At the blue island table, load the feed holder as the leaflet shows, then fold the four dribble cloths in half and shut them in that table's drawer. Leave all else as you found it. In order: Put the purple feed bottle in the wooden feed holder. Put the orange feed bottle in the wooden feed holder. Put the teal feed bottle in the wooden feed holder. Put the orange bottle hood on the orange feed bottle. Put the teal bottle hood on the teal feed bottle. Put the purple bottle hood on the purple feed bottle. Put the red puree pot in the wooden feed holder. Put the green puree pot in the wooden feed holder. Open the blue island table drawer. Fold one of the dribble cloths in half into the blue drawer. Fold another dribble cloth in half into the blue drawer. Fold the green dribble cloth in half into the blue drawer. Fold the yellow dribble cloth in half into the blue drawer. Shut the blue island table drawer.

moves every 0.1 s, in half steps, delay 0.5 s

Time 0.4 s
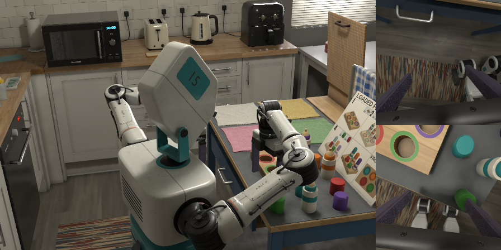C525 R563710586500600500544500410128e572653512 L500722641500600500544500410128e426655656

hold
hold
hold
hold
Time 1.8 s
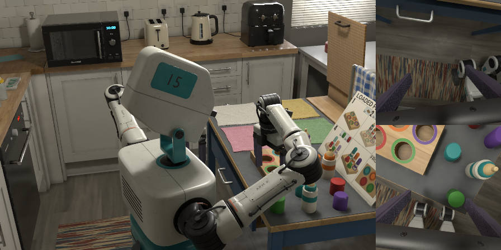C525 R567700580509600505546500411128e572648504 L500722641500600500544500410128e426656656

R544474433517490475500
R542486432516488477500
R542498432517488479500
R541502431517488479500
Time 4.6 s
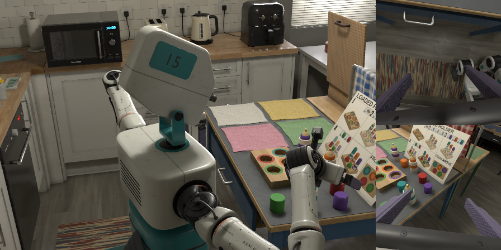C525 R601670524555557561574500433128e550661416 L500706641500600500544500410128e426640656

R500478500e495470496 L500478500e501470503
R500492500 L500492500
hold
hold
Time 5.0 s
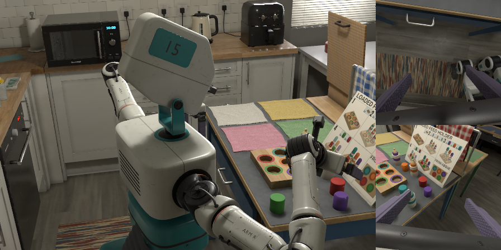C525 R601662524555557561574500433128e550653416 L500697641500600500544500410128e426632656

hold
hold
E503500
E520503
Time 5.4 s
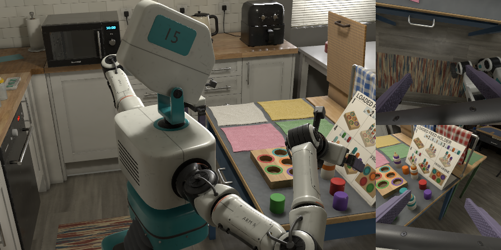C525 R601657524555557561574500433128e549647415 L500692641500600500544500410128e426625656

E550507
E583512
E610516
E624518
E622518
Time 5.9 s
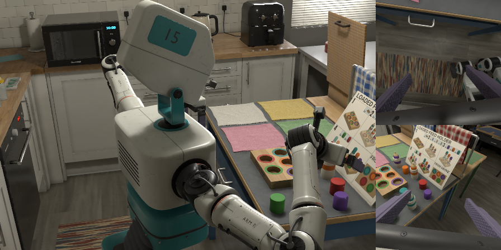C525 R601657524555557561574500433128e549647415 L500692641500600500544500410128e426626656

E604515
E573511
hold
hold
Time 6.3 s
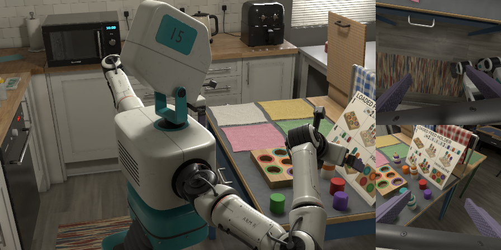C525 R601657524555557561574500433128e549647415 L500692641500600500544500410128e426626656

hold
hold
hold
hold
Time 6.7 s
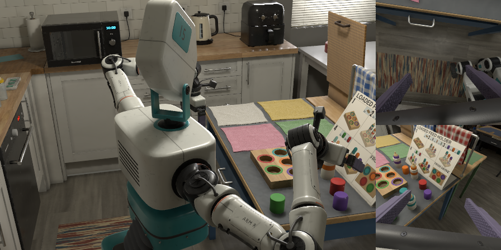C525 R601657524555557561574500433128e549647415 L500692641500600500544500410128e426626656

hold
E508495
E532482
E565465
E592451
E602446
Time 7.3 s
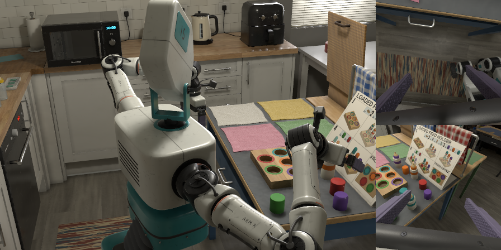C525 R601657524555557561574500433128e549647415 L500692641500600500544500410128e426626656

E591452
E561468
hold
hold
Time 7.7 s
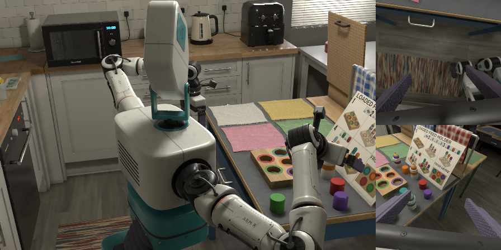C525 R601657524555557561574500433128e549647415 L500692641500600500544500410128e426626656

hold
hold
hold
hold
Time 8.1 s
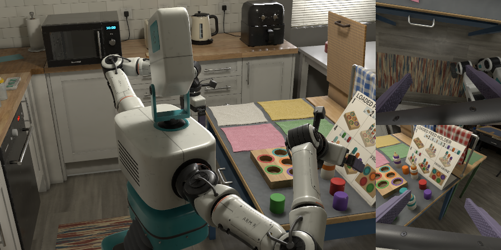C525 R601657524555557561574500433128e549647415 L500692641500600500544500410128e426626656

hold
B500500503
B500500509
B500500517
B500500525
R499500502 B500500533
B500500540
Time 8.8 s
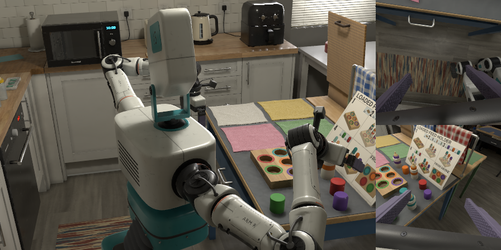C525 R601657524555557561574500433128e549647416 L500692641500600500544500410128e426626656

R499500502 L497500501 B500500546
B500500552
R499498502500498500500 B500500558
B500500564
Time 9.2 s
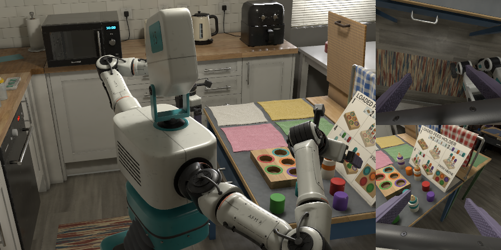C525 R601657531552557563577500437128e555647420 L494692643500600500549500413128e420626654

R500500500 B500500568
B500500572
R500500500 B500500575
B500500578
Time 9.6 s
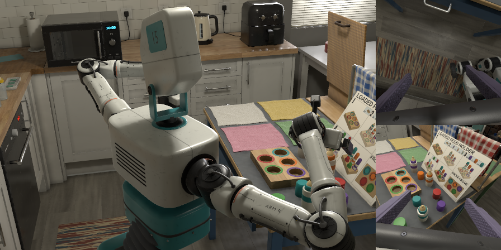C525 R599657550542557570586500448128e569647433 L478692645500600500560500420128e403626646

B500500580
B500500581
R500500500 B500500581
B500500580
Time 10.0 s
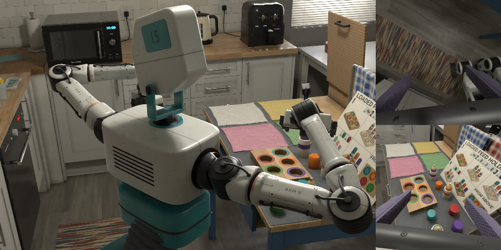C525 R592657577526558578595500468128e587647456 L453692645500600500576500435128e379626629

B500500579
B500500577
B500500574
B500500571
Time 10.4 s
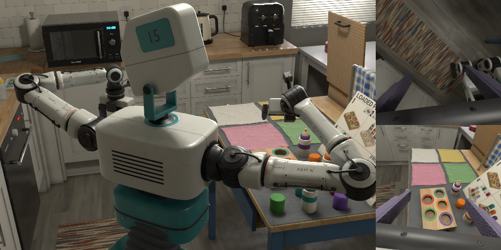C525 R577657606506558582600500493128e602647488 L425692637500600500589500455128e357626604

B500500567
B500500562
B500500557
B500500551
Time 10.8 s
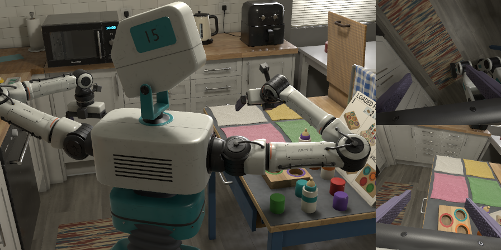C525 R555657630486558581599500517128e608647521 L400692623500600500598500479128e342626575

B500500544
B500500537
R502500500 B500500531
B500500524
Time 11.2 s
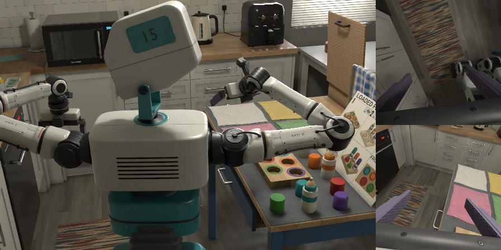C525 R534657644471558577594500535128e606647551 L384692609500600500600500497128e336626547

B500500515
R502500498500502500500 L502500502 B500500507
B503500502
B511500500
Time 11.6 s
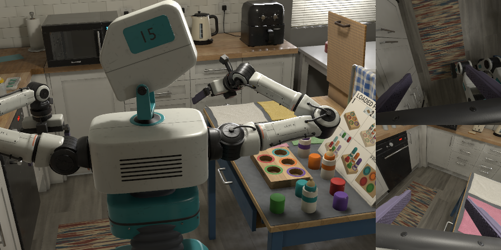C525 R516657652460558571587500549128e602647570 L373692595500600500599500512128e334626528

B522500500
B533500500
B542500500
B549500500
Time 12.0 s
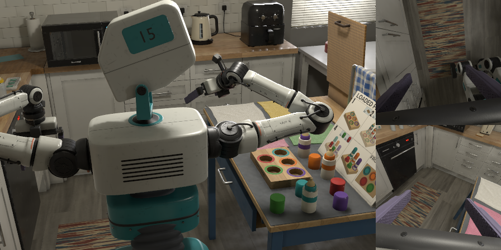C525 R508657655456558569584500554128e600647576 L369692589500600500598500519128e335626521

B556500500
B561500500
B564500500
B565500500
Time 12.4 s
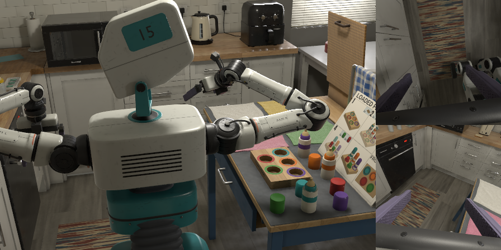C525 R507656663456557569584500554128e598647585 L367692597500600500598500519128e333626530

B564500500
B562500499
B558500499
B552500500
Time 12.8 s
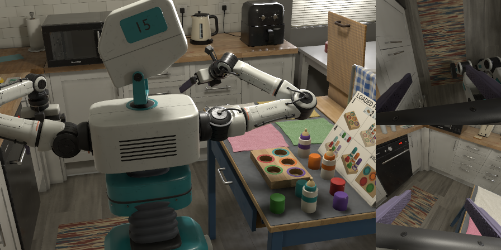C525 R502657688456557569584500554128e593647609 L363692621500600500598500519128e329626554

B544500500
L500498498 B536500500
B526500500
B516500500
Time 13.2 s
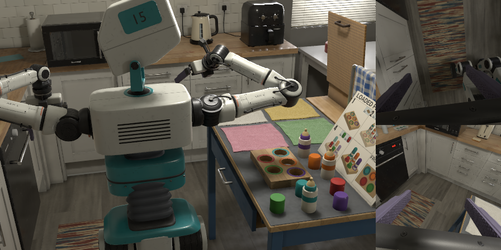C525 R497657716456558569584500554128e588647637 L357692650500600500598500519128e323625583

hold
B501500496
B502500490
B504500483
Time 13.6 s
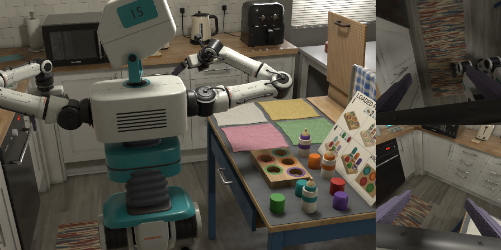C525 R493657736456558569584500554128e584647657 L353692670500600500598500519128e319625603

B506500477
R502500500 B508500470
B509500464
L500500502 B510499458
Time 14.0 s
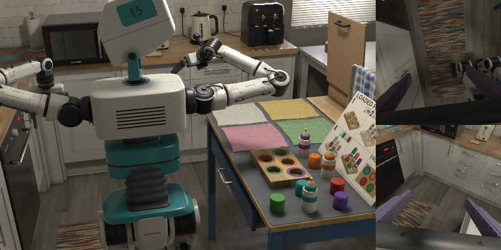C525 R493657740456558569585500553128e584647661 L353692675500600500598500518128e319625608

L502500502 B512499452
R502500500 B513499447
B514500442
B514499438
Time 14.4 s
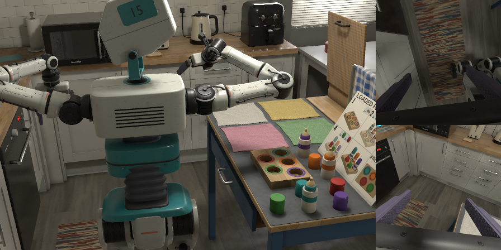C525 R501657739461557572588500547128e586647654 L357692684500600500599500511128e318625619

B515499434
B517499430
L501500502 B518499426
B518499423
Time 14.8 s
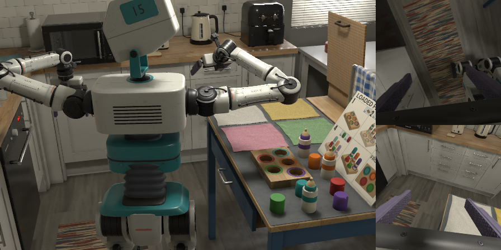C525 R519657736472557577594500534128e590647639 L368692702500600500600500497128e320625644

R502500499 B518499421
B519498420
B520498419
B520499418
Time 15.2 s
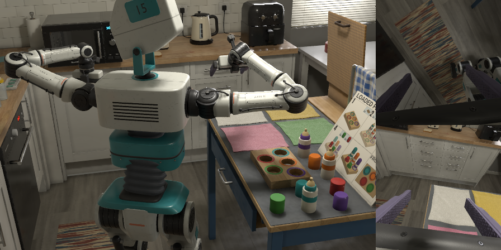C525 R539657728486557581599500517128e592647617 L384692722500600500598500479128e329625678

B519499417
R499500499 B519498418
B519498419
B519499421
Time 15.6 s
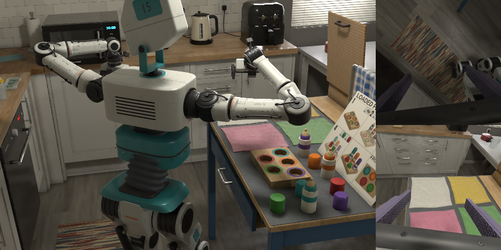C525 R566656710509557581599500490128e588647591 L415692746500600500588500453128e347625714

B518499423
B518499425
B517499428
B516499432
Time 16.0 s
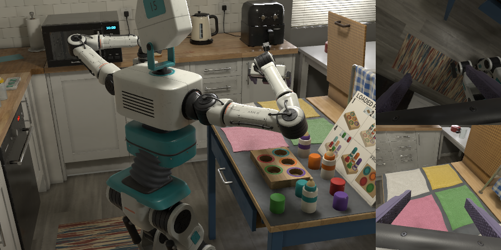C525 R586656686529557577594500465128e577647566 L450692760500600500574500432128e376625747

B515499436
R500500500 B514499440
B513499445
B512499450
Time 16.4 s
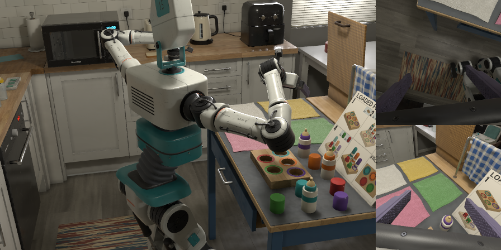C525 R599657660547557567582500443128e561647546 L484692764500600500555500417128e409624769

R500500502 B511500455
L498500500 B509500461
B507500468
B506500474
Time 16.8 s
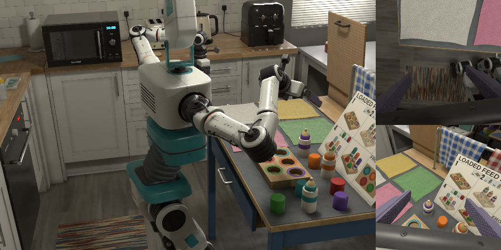C525 R605657637559557557569500428128e545647533 L513692762500600500537500407128e441625782

B505500480
B503500487
R500500502 L498500502 B502500494
hold
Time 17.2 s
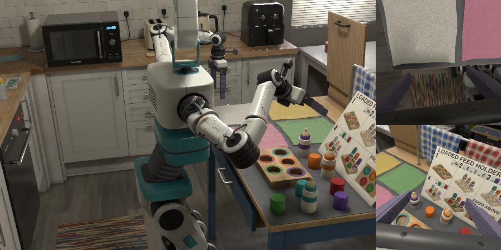C525 R606657620567557548558500419128e532647525 L533692756500600500524500403128e464625787

hold
hold
hold
E498500
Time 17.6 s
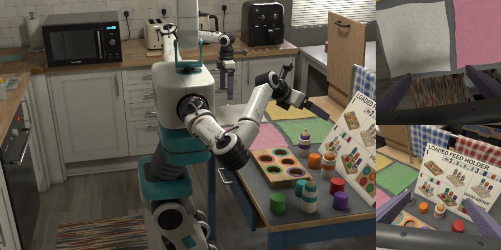C525 R606657612569558543553500415128e526647523 L542692753500600500518500402128e475625788

E486504
E464510
E437519
E409527
E383535
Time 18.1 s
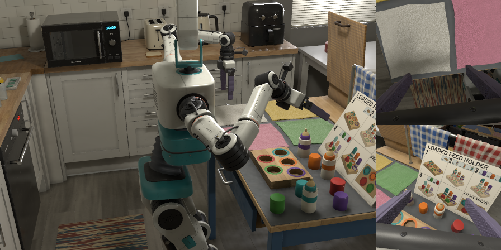C525 R606657612570557543553500415128e526647523 L542692753500600500517500402128e475626788

E362541
E346546
E337548
E335549
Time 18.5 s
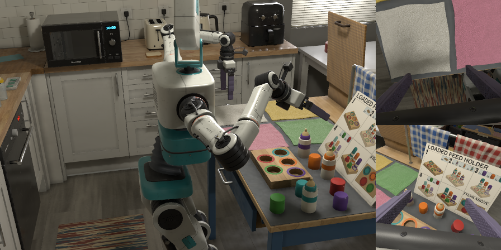C525 R606657612570557543553500415128e526647523 L542692753500600500517500402128e475626788

E339548
E349545
E365540
E388533
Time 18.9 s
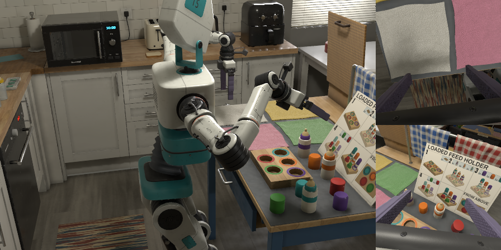C525 R606657612570557543553500415128e526647523 L542692753500600500517500402128e475626788

E414525
E444516
hold
hold
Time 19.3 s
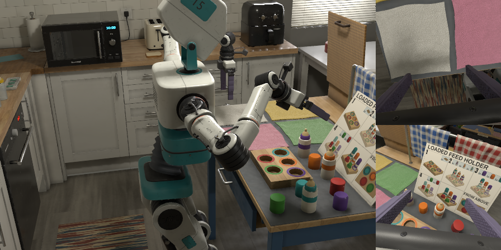C525 R606657612570557543553500415128e526647523 L542692753500600500517500402128e475626788

hold
hold
hold
hold
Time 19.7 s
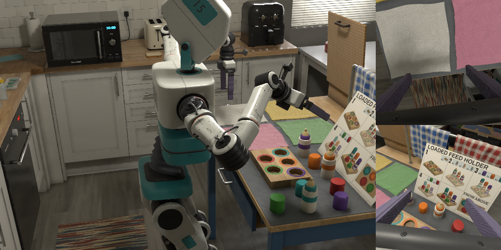C525 R606657612570557543553500415128e526647523 L542692753500600500517500402128e475626788

hold
R506518523496504512460
R512536549491510524460
R515542558488512529460
R512540555488512529500
R509538554488510529500
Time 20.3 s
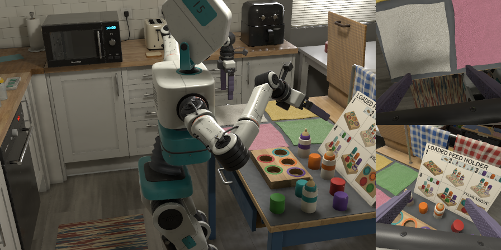C525 R606657612570557543553500415128e526647523 L542692753500600500517500402128e475626788

R512540555488510529475
R512540555488510529500e570468578
R510538556490512528500e560470579
R510536556490512527500
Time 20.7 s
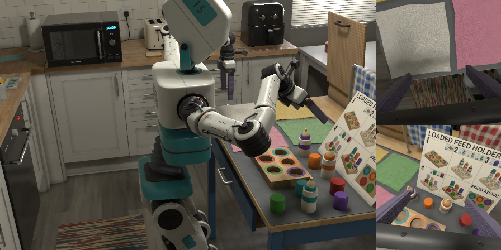C525 R608664622561572534546503411119e541641530 L542692753500600500517500402128e475626788

R509536554488510527500
R509536554490510528500
R510536556490510528500
R510536556490510528500
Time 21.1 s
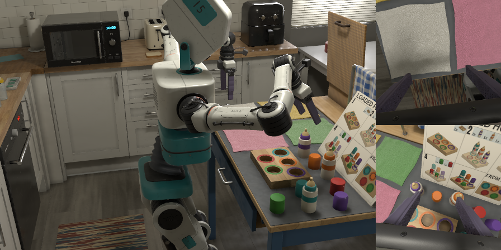C525 R611673635545587522538504408084e559633547 L542692753500600500517500402128e475625788

R510534556490512527500
R511536553490512527500
R511532551489510525500
R506520532494506515500
